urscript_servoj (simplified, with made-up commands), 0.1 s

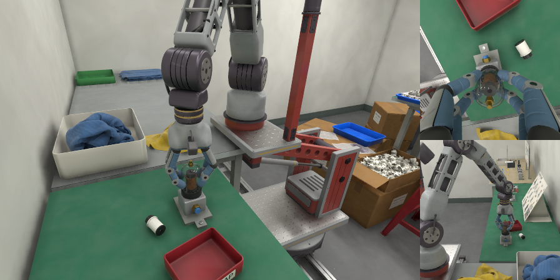R joints -44 26 116 0 39 57, 647 333 96, 0 0 -100, 97 -24 0, 26, tips 20 -21 145, 18 21 146, -18 20 145, -18 -21 146. Torso joints 372. Camera 798 779 433, -36 -81 -45, -92 40 1
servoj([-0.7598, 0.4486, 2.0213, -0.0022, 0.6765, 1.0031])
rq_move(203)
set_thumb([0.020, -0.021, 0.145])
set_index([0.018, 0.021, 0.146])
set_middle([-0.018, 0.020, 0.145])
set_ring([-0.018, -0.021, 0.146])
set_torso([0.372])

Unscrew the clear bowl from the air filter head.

servoj([-0.7619, 0.4446, 2.0177, -0.0063, 0.6827, 0.4762])
rq_move(234)
set_thumb([0.018, 0.003, 0.134])
set_index([0.019, -0.015, 0.127])
set_middle([-0.017, -0.014, 0.127])
set_ring([-0.017, 0.015, 0.127])
